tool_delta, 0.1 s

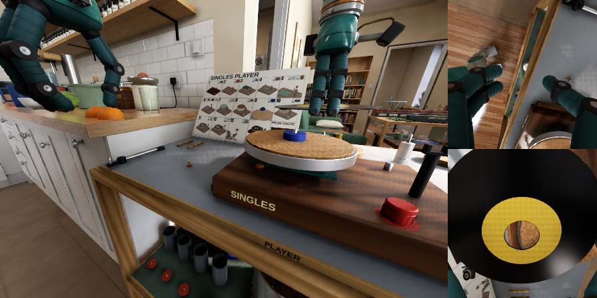R 193 23 310, -1 100 0, -49 -1 -87, 126, tips 0 -96 131, 12 93 134, -12 93 134. L -197 0 224, 0 100 0, 28 0 96, 50, tips 0 34 145, 12 -33 147, -12 -32 147. Base. Head 0 19. Camera 175, 0 32 95, 100 0 0

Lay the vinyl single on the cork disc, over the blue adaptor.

R492518498500500500500t500502502i500497502m500498502 L500500500500500500501t500500500i500499500m500500500
